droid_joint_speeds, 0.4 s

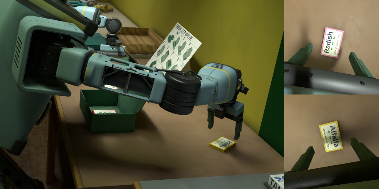R joints 109 34 -87 71 81 -72 10, 667 -233 68, 22 12 -97, 46 -89 0, 93. L joints 107 72 -87 99 99 -79 -80, 471 390 70, -5 -24 -97, -96 27 -2, 92. Torso joints 388. Base. Camera -167 -1285 660, 40 84 -36, 91 -39 12

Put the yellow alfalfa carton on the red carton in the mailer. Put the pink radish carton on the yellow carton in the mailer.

[-0.09, -0.14, 0.00, -0.24, -0.02, 0.06, -0.13, 0.24, -0.12, -0.05, -0.03, 0.00, -0.09, 0.14, 0.04, 0.24, 0.000, 0.000, 0.000, 0.000]
